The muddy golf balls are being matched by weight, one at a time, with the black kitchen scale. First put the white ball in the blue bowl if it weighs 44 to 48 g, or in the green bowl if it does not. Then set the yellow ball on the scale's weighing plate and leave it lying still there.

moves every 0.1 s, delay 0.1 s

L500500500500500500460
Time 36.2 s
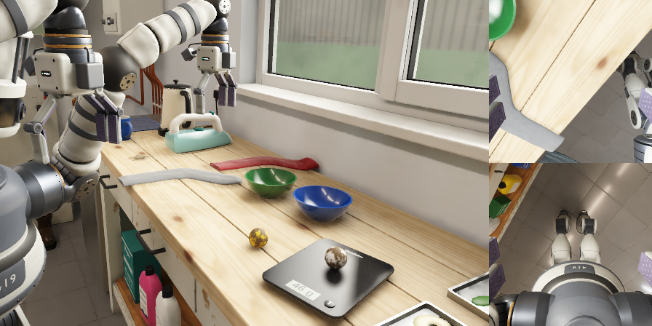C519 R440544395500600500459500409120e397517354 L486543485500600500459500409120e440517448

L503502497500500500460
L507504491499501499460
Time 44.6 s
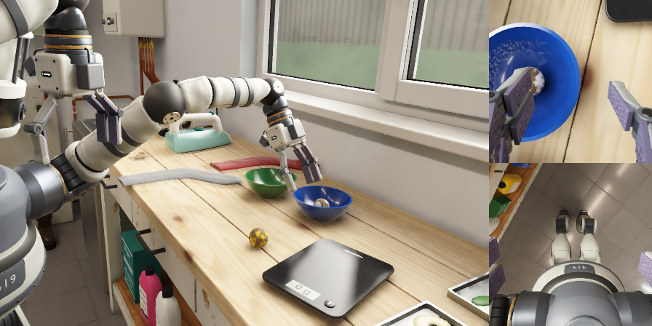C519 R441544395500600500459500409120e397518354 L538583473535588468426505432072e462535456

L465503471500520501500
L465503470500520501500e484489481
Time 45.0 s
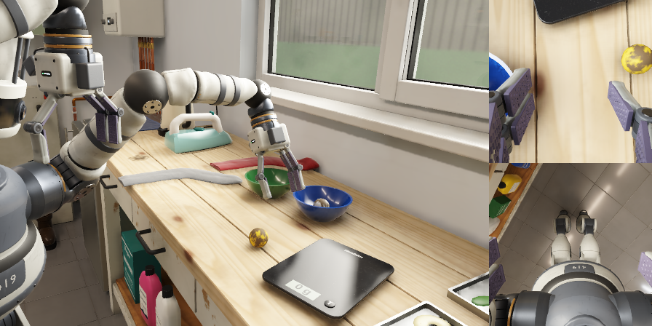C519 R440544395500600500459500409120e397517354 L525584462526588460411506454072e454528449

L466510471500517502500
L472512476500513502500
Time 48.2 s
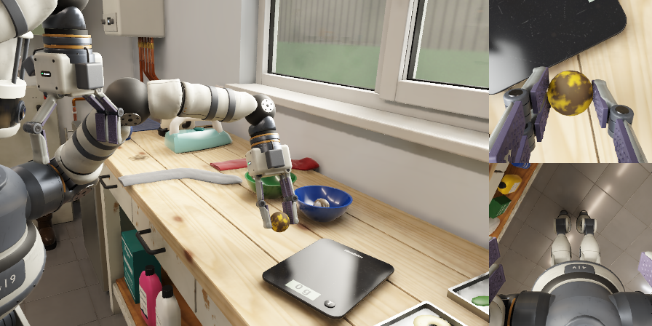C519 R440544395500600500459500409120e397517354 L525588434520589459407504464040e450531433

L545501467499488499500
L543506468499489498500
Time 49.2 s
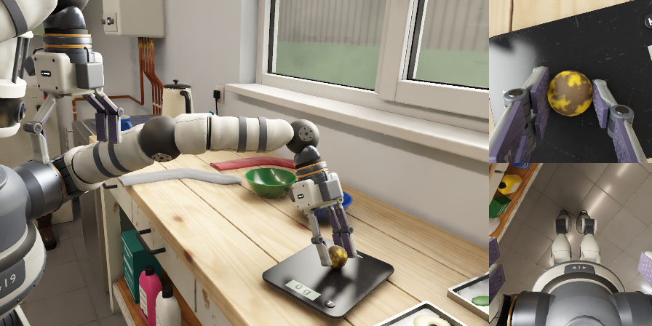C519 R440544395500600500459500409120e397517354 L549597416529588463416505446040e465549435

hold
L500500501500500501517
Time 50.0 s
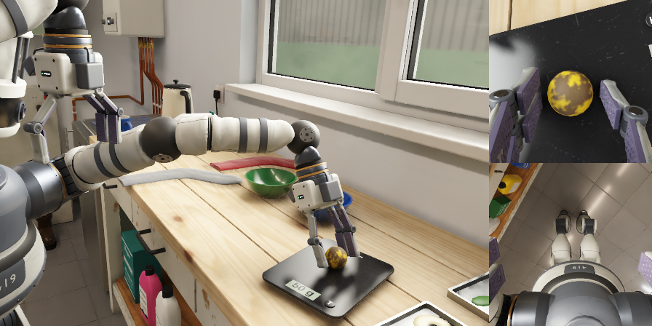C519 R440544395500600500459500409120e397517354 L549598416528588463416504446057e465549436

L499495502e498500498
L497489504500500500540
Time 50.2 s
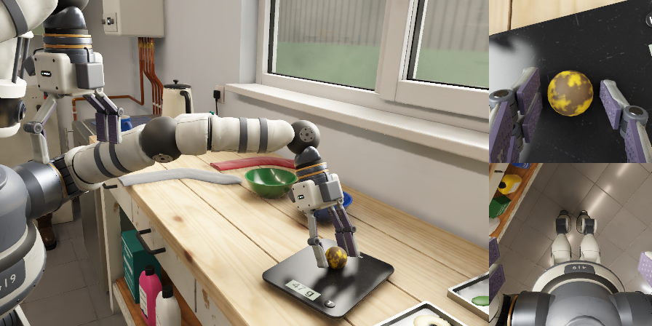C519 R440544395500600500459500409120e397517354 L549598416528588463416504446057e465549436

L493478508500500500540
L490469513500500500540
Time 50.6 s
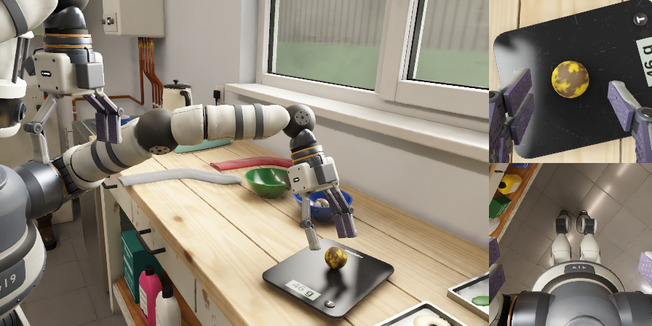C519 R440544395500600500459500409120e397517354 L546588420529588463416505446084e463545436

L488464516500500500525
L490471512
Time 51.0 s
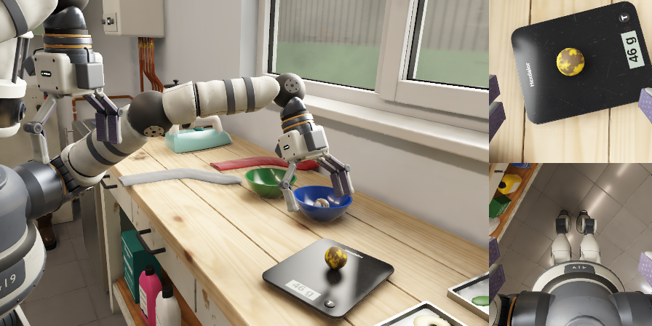C519 R440544395500600500459500409120e397517354 L541575426529588463416505446120e459537439

L498494503
hold
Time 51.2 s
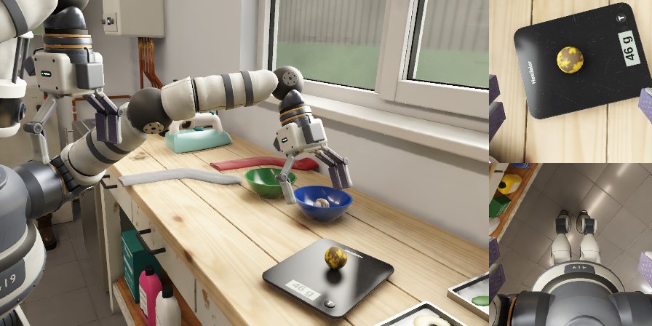C519 R440544395500600500459500409120e397517354 L541572427529588463416505446120e459536440

hold
hold
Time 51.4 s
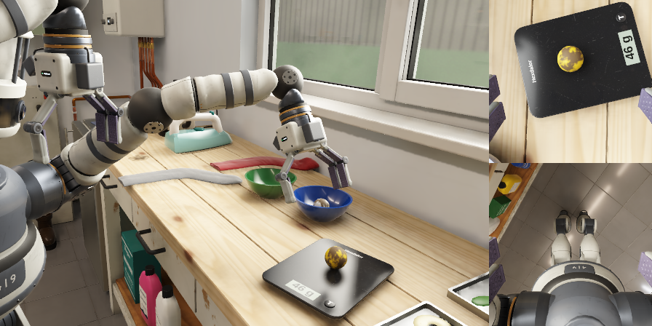C519 R440544395500600500459500409120e397517354 L541572427529588463416505446120e458536440

L500500500
hold
hold
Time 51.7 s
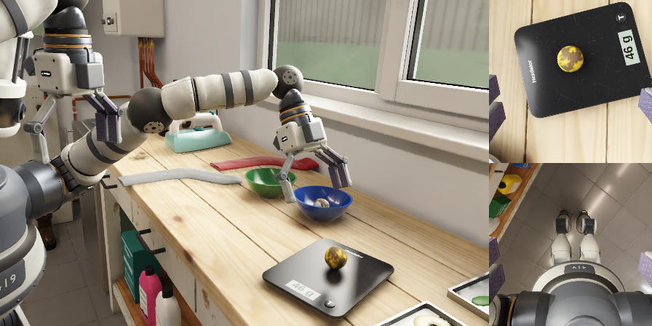C519 R440544395500600500459500409120e397517354 L541572427529588463416505446120e459536440

hold
hold
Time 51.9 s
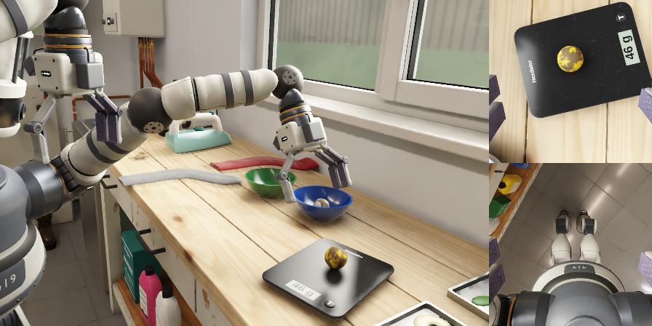C519 R440544395500600500459500409120e397517354 L541572427529588463416505446120e459536440

hold
hold
hold
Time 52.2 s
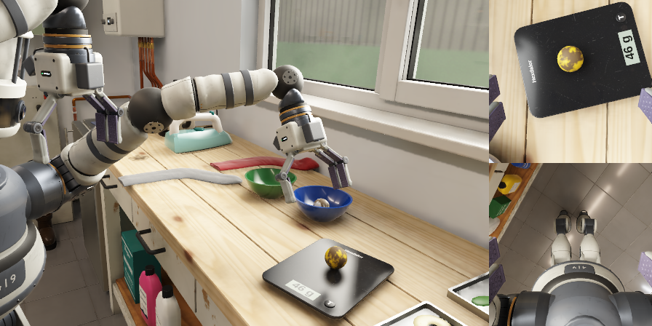C519 R440544395500600500459500409120e397517354 L541572427529588463416505446120e459536440

hold
hold
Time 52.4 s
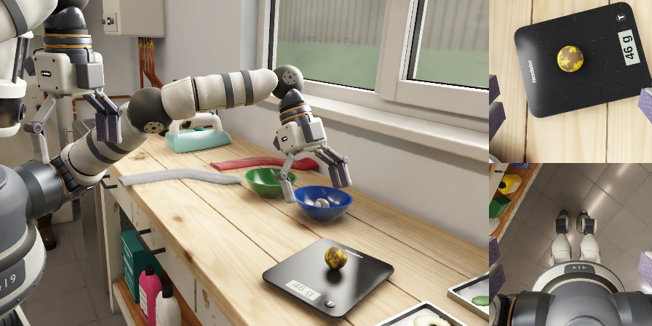C519 R440544395500600500459500409120e397517354 L541572427529588463416505446120e459536440

hold
hold
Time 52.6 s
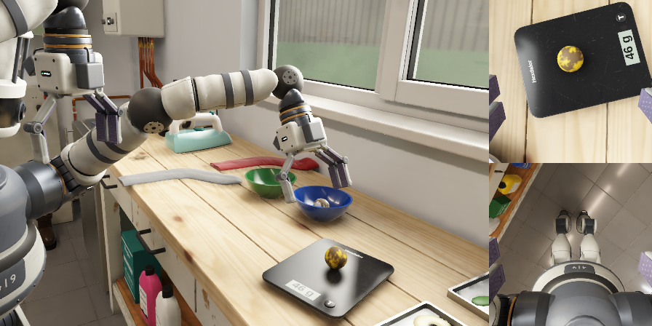C519 R440544395500600500459500409120e397517354 L541572427529588463416505446120e459536440

done
